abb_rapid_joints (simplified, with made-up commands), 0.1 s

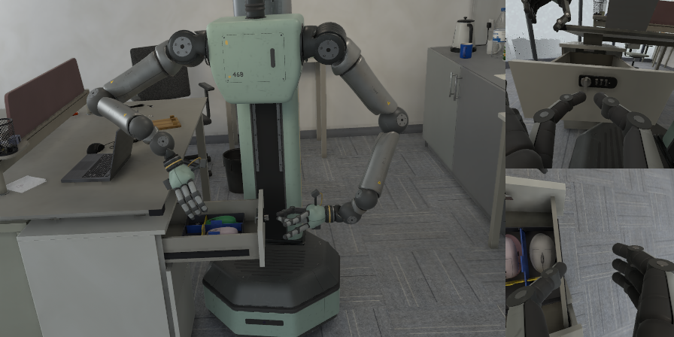R joints 18 64 -46 128 -49 -23 112, 394 -154 199, 26 50 -83, 94 8 35, 63, tips 0 -41 145, 23 39 146, 0 39 147, -23 39 146. L joints -12 41 -45 80 -41 50 76, 208 75 81, 14 -99 0, -99 -14 0, 10, tips 0 15 145, 23 -102 129, 0 -12 147, -23 -101 131. Torso joints 560. Base. Camera 1793 284 912, -91 -17 -38, -16 99 -6
T_ROB_R: MoveAbsJ [17.8,64.1,-46.0,128.1,-48.7,-22.7,112.5], v10, fine, tool0;
T_ROB_R: g_MoveTo 62.6;
T_ROB_R: Set_thumb [0.0,-41.5,144.8];
T_ROB_R: Set_index [23.0,38.7,146.5];
T_ROB_R: Set_middle [0.0,38.8,146.6];
T_ROB_R: Set_ring [-23.0,39.3,146.5];
T_ROB_L: MoveAbsJ [-12.1,41.5,-45.0,80.3,-40.6,50.3,76.2], v10, fine, tool0;
T_ROB_L: g_MoveTo 9.5;
T_ROB_L: Set_thumb [0.0,14.7,145.2];
T_ROB_L: Set_index [23.0,-102.3,128.8];
T_ROB_L: Set_middle [0.0,-12.5,146.7];
T_ROB_L: Set_ring [-23.0,-101.0,130.7];
Set_torso [560.3];
Set_base [0.0,0.0,0.0];

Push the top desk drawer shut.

T_ROB_R: g_MoveTo 62.2;
T_ROB_R: Set_thumb [0.0,-41.8,144.8];
T_ROB_R: Set_index [23.0,39.0,146.5];
T_ROB_R: Set_middle [0.0,38.4,146.7];
T_ROB_R: Set_ring [-23.0,39.8,146.4];
T_ROB_L: MoveAbsJ [-11.4,39.8,-45.2,80.2,-40.5,49.1,76.4], v100, fine, tool0;
T_ROB_L: g_MoveTo 9.9;
T_ROB_L: Set_thumb [0.0,15.2,145.3];
T_ROB_L: Set_index [23.0,-102.4,128.7];
T_ROB_L: Set_middle [0.0,-12.8,146.9];
T_ROB_L: Set_ring [-23.0,-103.5,129.0];
